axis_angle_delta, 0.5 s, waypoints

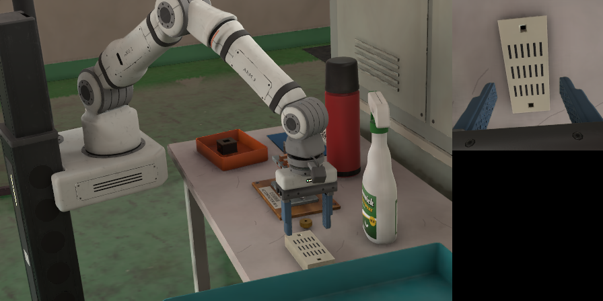R 242 -636 870, -1 1 -100, -98 21 1, 70. Camera -471 -1783 1553, 40 84 -36, 89 -46 -8

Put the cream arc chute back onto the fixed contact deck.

position: -0.2 -0.6 -5.0; rotation: -0.84 -0.55 0.05 0.5
